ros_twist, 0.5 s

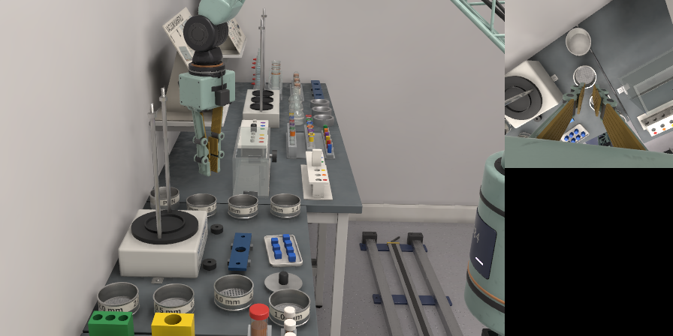R 757 -255 141, 0 0 -100, -63 -77 0, 22. Camera 595 1161 703, 3 -93 -37, -100 -4 0

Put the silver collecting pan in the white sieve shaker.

twist: {linear: {x: 0.041, y: -0.039, z: -0.043}, angular: {x: 0.00, y: 0.00, z: -0.68}}
gripper: {position: 0.022}
